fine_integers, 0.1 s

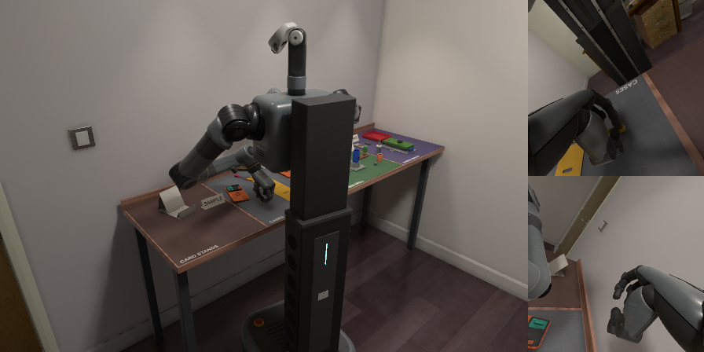R 525 9 283, 17 30 -94, 38 86 35, 5, tips 17 31 108, 25 61 109, 6 44 75, -13 40 66. L 253 26 27, 2 -2 -100, 90 44 1, 0, tips 17 -35 107, 25 -55 109, 6 -44 66, -13 -41 59. Base. Camera -1011 665 793, 81 -41 -41, -46 -89 -1
52458,919,28314,6294,29219,5149,481,1695,3113,10803,2525,6118,10868,560,4371,7461,-1311,4022,6637,25275,2639,2685,16476,26428,-100,0,1680,-3535,10718,2463,-5467,10889,560,-4418,6647,-1332,-4073,5879,0,0,0

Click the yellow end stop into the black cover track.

52426,995,28331,6292,29215,5136,486,1690,3075,10803,2547,6067,10873,560,4372,7472,-1327,4038,6613,26344,4467,3893,14828,26028,-1122,22,1787,-3940,10606,2473,-5157,10731,560,-4418,6485,-1327,-4151,5803,0,0,0
